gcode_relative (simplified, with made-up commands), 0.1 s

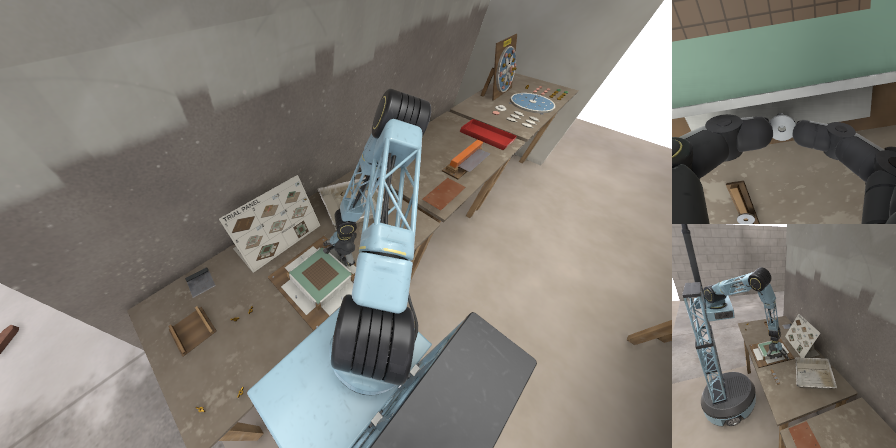R 467 -326 39, 5 -1 -100, 98 -19 5, 15, tips 0 -21 158, 30 106 171, 0 17 160, -30 106 171. Base. Head -43 50. Camera -4 150 1081, 47 -44 -77, -68 -73 0

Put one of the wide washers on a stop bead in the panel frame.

G91 G1 X-0.4 Y-0.1 Z-1.6 A0.0 B0.0 C0.0 S0.3
